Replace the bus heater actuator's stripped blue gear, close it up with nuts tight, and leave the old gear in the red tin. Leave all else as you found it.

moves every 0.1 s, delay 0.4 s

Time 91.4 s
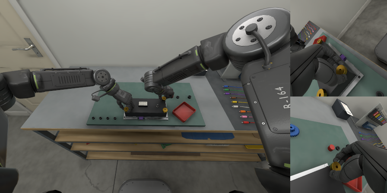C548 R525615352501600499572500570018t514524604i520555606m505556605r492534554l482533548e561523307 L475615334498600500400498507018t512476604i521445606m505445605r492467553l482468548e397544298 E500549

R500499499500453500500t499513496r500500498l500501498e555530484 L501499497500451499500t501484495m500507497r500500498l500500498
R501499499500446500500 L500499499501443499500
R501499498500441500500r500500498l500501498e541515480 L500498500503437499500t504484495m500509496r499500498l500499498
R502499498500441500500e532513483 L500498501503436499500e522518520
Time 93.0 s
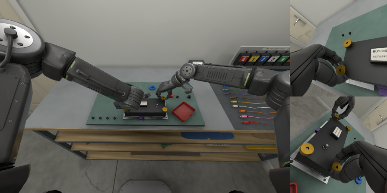C548 R525614352502600501400502504018t513524604i520554606m505556605r492535547l482536543e595549298 L475615335501600500572499430018t512477605i521446605m505445605r492465547l482465543e429526310 E500549

R497499499499485500500 L500498498500485500500
hold
L500499498499498500500
hold
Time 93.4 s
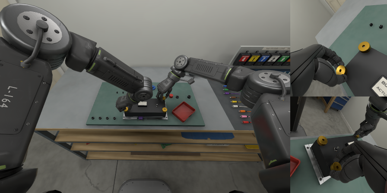C548 R525614352500600501415500447018t514524604i520554606m505556605r492535547l482536543e584554305 L475615335500600500599500485018t512477605i520447605m505446605r492465547l482465543e446521309 E500549

Rt497514495m501495498
R499499499500500500500
hold
hold
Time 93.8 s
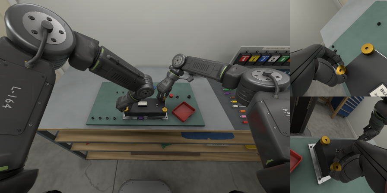C548 R525614352500600500420500441018t513524605i520554606m505555605r491536547l482536543e580553306 L475615334500600500600500493018t512476604i520446606m504445605r492464547l482465543e448521309 E500549

hold
R498499499500502499500t498509498i499495499m500496499 L499499499500501500500t502490497i499507498m500505498e505496498
R497499499500506499500t500502500i500499500m500499500 L499499499500506500500t500498500i500502500m500501500e506493497
R497499499500519499500t500499500i500501500m500501500 L499499499500519500500t500501500i500499500m500499500
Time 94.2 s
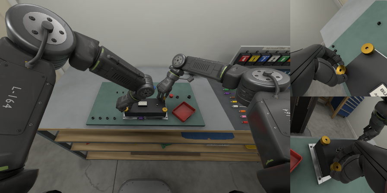C548 R526614352500600501420500440018t513524604i520554606m506556605r491536547l482536543e580553306 L475615334500600500600500493018t512476604i521446606m504445605r492464547l482465543e448521309 E500549

R497499499500534500500t500499500i500502500m500502500 L499499499500535500500t500501500i500498500m500498500
R498500499500550500500t500499500i500502500m500503500e537490481 L499499499500551500500t500501500i500498500m500498500
R499499498500559501500t500498500i500503500m500503500 L499499498500562500500t500502500i500497500m500497500e467494496
R499499497500565501500t500495500i500507500m500504500r500500501l500500501 L499499497500568500500t499505500i500494500m500495500r500500501l500500501e449503498
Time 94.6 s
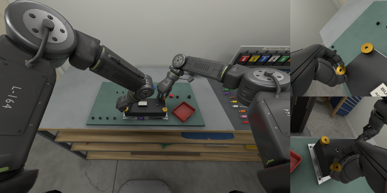C548 R525614352500600501418501443020t513522605i520554606m506556605r491536547l482536543e581553306 L475615334500600500599500489020t513478605i521445606m504445606r492464547l482465543e449520309 E500549

R498498497501565501500t500496500i499506499r501497503l500498504 L499499498500568499500t499505499i499495499r500501504l500502504e438509497
R497498498501556502500t500498500i499503499r500498505l500499503 L499500498500558499500t500503500m501497500r500501503l500501503e440514495
R497498498501544503500r500499503l501498504 L499500498500547499500i499499500r500501505l501502504e445519494
R499498498500536503500r500500502l500500502e475450503 L500500498500539500500t500499500r500501504l500500502e449522493
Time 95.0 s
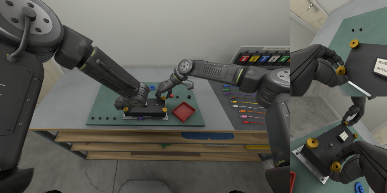C548 R525615352502600501400502497026t513520605i520558606m506559605r491536547l482536543e590550301 L475614334499600500577500436025t513480605i521442606m504442606r492464547l482465543e445516307 E500549

R500499497499533501500r500501503e483471502 L500499500501536500500r500501504e450524490
R499500496499541500500l500500501e505511500 L499500499500543499500r500500502l500500501e442530483
R499499498500553500500r500501503l500500501e513534502 L499500499500554499500l500500501e435535475
R501497502503563501500r500500502 L499500499500564499500r500500501l501501502e440534472
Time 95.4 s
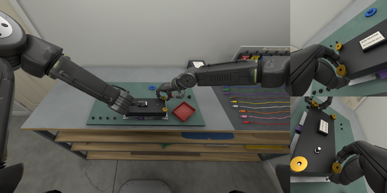C548 R525615352501600501420500560032t513517605i520562605m506562605r492534551l482534547e592531298 L475615334499600499516499401033t513484605i520438605m505438606r492466553l482467547e422521306 E500549

R501495504504567501500l501500501 L498500499500568499500l500500501e458520476
R500496503503558501500m499499500r500499501 L498499500500560498500l500500501
R499498501502546500500e470502516 L499498501501547497500l500500501e505479497
R500499500501536500500 L500497503501536498500e511480502
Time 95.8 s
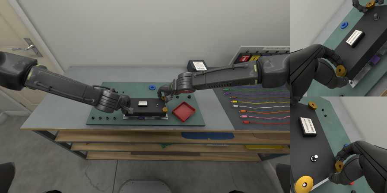C548 R525615350502600497454503589032t513517605i519562605m506563606r492535554l481534548e592533298 L475615334499600498468498405032t513483604i520438606m505438606r492466555l482467548e408528302 E500549

R501500499501531500500l500499501e471493512 L501497503502531499500
R501499498500533500500e465487512 L502498502501533499500e487535499
R500500498500543499500e449478513 L501499500500544499500
R499499499500553499500e436473512 L499499498499556499500
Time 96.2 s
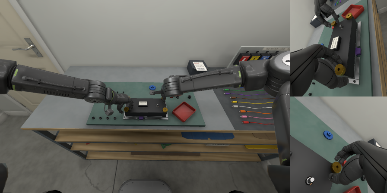C548 R525614352500600500516500599032t513517605i519562605m505562605r492534555l482534549e588538302 L475615333499600498416498445032t513483604i520438606m505438606r492466556l482467550e399530296 E500549

R499499500500561499500e430475509 L499498497499566498500
R500498500501563499500e433483505 L501498497499568497500
R501498499501558500500e441490502 L503498498499561498500
R501497499501548500500t500504500i500498500m501496500e452494499 L503498498500550499500t500497500i500504500m500504500
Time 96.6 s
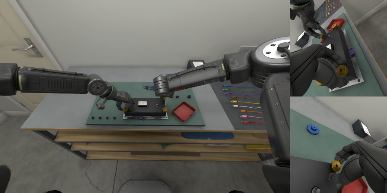C548 R525615351500600500556500583032t513517605i519562605m505562605r492534556l482533550e576534307 L475615335497600500401497485032t513483604i520438606m505438606r492466556l482467550e397536297 E500549

R500497499500532500500t500505500i500496500m501495500 L502499498500533500500t500495500i500506500m500506500
R499498499500517500500t500505500m500495500e481500499 L501499498500519500500i500506500
R500499498500505500500t500505500i500496500m500494500 L500500498500507500500t500496500i500506500m500506500
R500500499500496500500t500504500i500496500m500499500 L500500499500496500500t500496500i500506500m500506500
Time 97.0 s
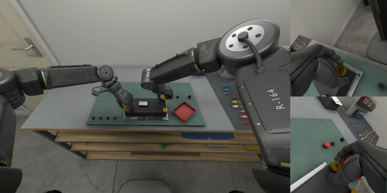C548 R526615351500600500596500528032t513517605i519562605m505562605r492534556l482533550e555527309 L475615334500600500416500555032t513483604i520438606m505438606r492466556l482467550e403548302 E500549

R500499499500480500500t500499500i500498500e500500501 L500500499500479501500t500499499i500502499m500502499e488496493
R500499499500465500500t500505498m500496498 L500500500501463501500t501493498i499504498m500504497r500500499l500500499
R500499499499452500500t501511497i500496499m499493498r500500498l500500498e529489497 L500500500501449500500t501487497i499506498m500506497r500500497l500500498
R500499498499444500500t501514496i499494498m499492497l501500498e547499499 L500498500501441500500t502485496i499507498m500508497l501500498
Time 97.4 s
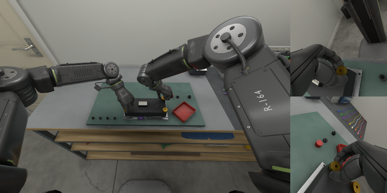C548 R525614351500600501600500507022t513522605i520558605m505556606r492534556l482533550e547526309 L475614334500600500431500572022t513479605i520445606m505444606r492466556l482467550e409550306 E500549

R500499498500440500500t501514496i499493498r500500497e555503498 L500498499501437499500i499508498l501500498
R500499498500441501500l501501498e561511495 L501499499501438499500t502488497r500500498l501500498
R500499498500449501500t500512496r500500498e558516493 L501498499501446499500r500500498
R499499499500458501500t499512496m501493497r500500498l500500498e553523493 L500498499500455498500m499508497r500500498l500500498e513455498
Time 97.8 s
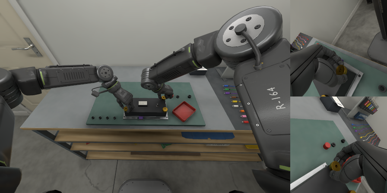C548 R525614352501600500589499546019t513524604i520557605m505555605r492534555l482533549e551522308 L475615334499600500407499537019t512477604i520445605m506444605r492466554l482467549e403547302 E500549

R499499499501464501500m501492497r500500498l500500498e548525492 L500498497500463498500e504481497
R499499499500462501500t499509498i499494499m501493498r500500498e549530489 L501499496499462499500t500487496m499506498r500500498l500500498e487521494
R499498499500454500500t499507498i500496499m500494498r500500498l500500498e547524484 L500499498500452499500e484542497
R499498499500447500500t500508498r500500498e545521481 L499498500501442500500
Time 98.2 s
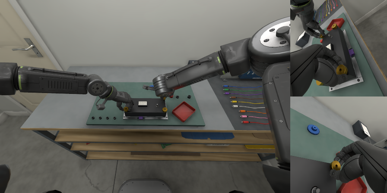C548 R525614352501600500543500590018t514525604i520557605m504556605r492534552l483534547e569525306 L475615335498600500405498470019t514477604i521446605m506445605r492466551l483467547e397535297 E500549

R500498498501441500500t502511497i500496499m500493498r500501498l500501498e535513482 L499497501503436500500t506487496m500508497r499499498l500499498
R500499498500442500500t503513496m500493497l500501499e529513484 L499497500503437500500
R500499498500445501500t503514496i499495499m500492497e517509490 L500498500503441499500e536503527
R499499499500449501500t502513496r500501499l500501500 L500498499502446500500e546485529
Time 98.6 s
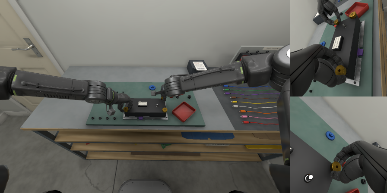C548 R525614351501600499496501600019t511524604i520556605m505556605r492534550l482533544e586533302 L475615333498600498429497430018t510476604i520446605m505444605r492466549l482467545e396536295 E500549

R499498500501451501500 L500498499501448500500e556471528
R499498500501452501500 L499497499501448501500r500499499l500499500e563461524
R499498499501450501500 L499497499500446501500e570456518
R499498498500445501500m500494498r499501499 L499497499500443502500e574457512
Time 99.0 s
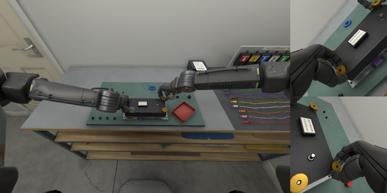C548 R525614351502600499430502572019t512525604i520556605m505556605r492535548l482535543e597538296 L475615334500600499499499400019t513477604i520446605m505445605r491466548l482466543e405542303 E500549

R498498498500441501500 L499497499500439502500e573463506
R498498498499439502500 L499497499500436502500e571470501
R498498498500441502500 L499497499500438501500e564477497
R498498497500450501500e459507521 L500497499501447501500e551484495
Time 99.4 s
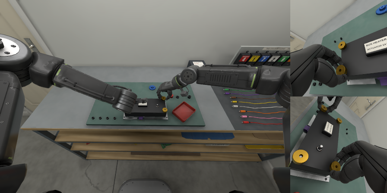C548 R526614352502600500403502523019t514524604i520556605m505555605r492535547l482535543e596547297 L475615334501600499557499418018t513477604i520446605m505445605r491465547l482465543e426528309 E500549

R498498497500462500500e466499515 L500497498501460500500
R498498497500478499500 L500497498500477500500
L500497498499489500500
hold
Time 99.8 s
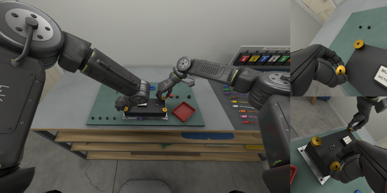C548 R525614352500600500407500464019t514524604i520556605m504555605r491536547l482535543e588554302 L474615334500600500594500466019t513478604i520447605m505446605r491465547l482465543e442521309 E500549

Rt499514496m501495498
R499498498
hold
hold
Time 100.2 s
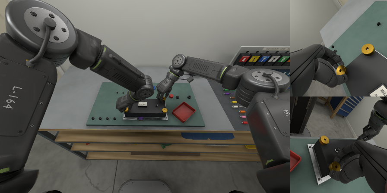C548 R525615351500600500419500441019t514523604i520555605m504554605r491536547l482535543e580554306 L475615334500600500600500493019t513477604i520446605m505446605r491465547l482465543e450519308 E500549

R499499498500500500500 L499499498t501487496m500506497r500499500
hold
hold
hold
R499499498500500500500 L499499498
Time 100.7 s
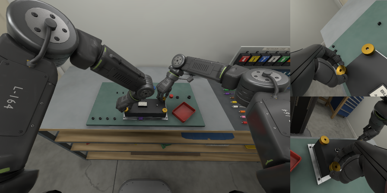C548 R525615351500600500419500441019t513523604i520555605m505554605r491536547l482535543e580554306 L475615334500600500600500493019t513477604i520446605m505445605r491465547l482465543e450520308 E500549

hold
hold
hold
hold
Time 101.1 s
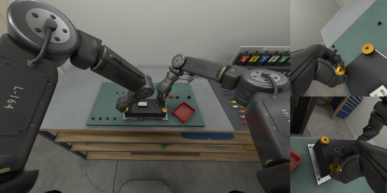C548 R525615351499600499420499441019t513523604i520555605m505554605r491536547l482535543e580554306 L475615334500600500600500493019t513477604i520446605m505445605r492464547l482465543e450520308 E500549

R499498498501502499500t499508498i499498499m500497499 L500498499500502500500t501493498i499504499m500503499
R499498497502506498500t500501500i500499500m500499500 L500497499500506500500t500499500i500501500m500501500
R499498497502520498500t500499500i500501500m500501500 L500497499501520500500t500501500i500499500m500499500
R500499498501535499500t500499500i500502500m500502500 L500498499501535500500t500502500i500499500m500499500
R500499499501549500500t500499500i500503500m500503500e536490482 L500499498500548500500t500502500i500498500m500498500e486488495
R501500499501557500500t501499500i500503500m500503500 L500500498499556500500t500502500i500497500m500497500e468498499
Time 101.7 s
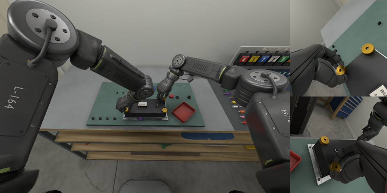C548 R525615351499600499419498441019t513523604i520555605m505554605r491536547l482535543e580554306 L475615334499600499600500492019t513477604i520446606m505445605r492464547l482465543e450520308 E500549

R500500498501561500500t501496500i500504500m500505500r500500501l500500501 L499500498499560500500t500504500i500494500m500496500r500501502l500500501e449508501
R499500498500560501500t500497500r500498505l500498504 L499500499500560499500t500503500m500496500r500501503l500500503
R497499498501553502500r500499504l500499503e505457492 L499500499500553499500r500503504l500501503e450508496
R497498498501545502500i500501500l501498504 L499500498500545499500m501499500r500501505l501502505e451513495
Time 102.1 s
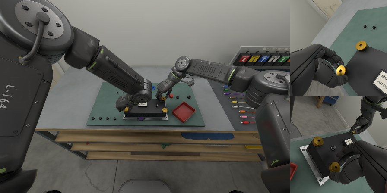C548 R525615351501600500405501470024t512520605i520557605m505556605r491536547l482535543e588553302 L475615334499600500592501461023t513480604i521444606m505443605r492464547l482465543e449517307 E500549

R499498498501540502500r501498503l501499503e482453502 L500500498500539499500i499500500l501502503e448521494
R500499496499539501500r501498503e492480500 L499500499500540499500r500499503e442528491
R499499497499543501500e507515498 L499500499500543499500r500500502l500500501e439534486
R499498500501548501500l500500501 L499500499500547499500l500500502e436538479
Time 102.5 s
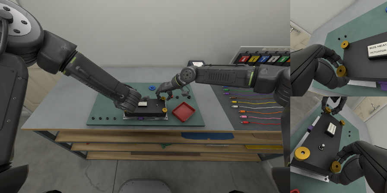C548 R525615352502600500407502537031t513517605i520561605m505561605r491534551l481534546e596542297 L475615334499600500547500412031t513483604i521438606m505439605r492466550l482465545e433518307 E500549

R500497502503555501500r500501501l500500501 L499500499500552499500e439540474
R500497502503559501500 L498500500500557499500e447536472
R499498501502560501500r499501501 L497499500500559499500e461528476
R499498500502559500500e463503521 L498499500500559498500e477513484
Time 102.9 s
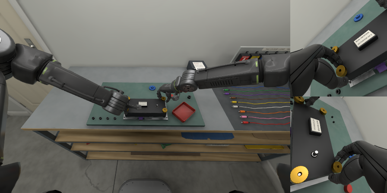C548 R525616351502600498434502575031t513517605i520561605m505561605r492533554l482533549e594533297 L476615334499600499500499400032t513483604i520438606m506439605r492466554l482467549e415526305 E500549

R500499500501555500500e455490521 L499499501501554498500e493501494
R500500499501550499500e449479519 L501498503501548497500e497509499
R501499499500548499500e443471516 L501497503501546498500e498526500
R501499499500552499500e435468512 L501498501500551498500
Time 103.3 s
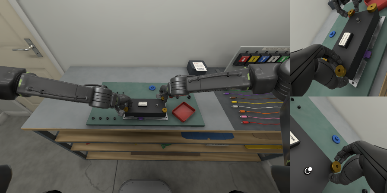C548 R525615351500600499493501600032t513517605i520561605m505561605r492534555l482533550e591540300 L475615334498600498441497420032t513483604i520438606m506439605r492466555l482467550e397537297 E500549

R501498499500555499500e435473508 L501498498500556498500
R500498500500553499500e441482505 L502498498499554497500
R500498500500545500500t500504500i500497500m500496500e453491503 L503498498500546498500t500497501i500505500m500504500
R501498499500531500500t500505500i500496500m500495500 L502499498500531499500t500496501i500506500m500505500
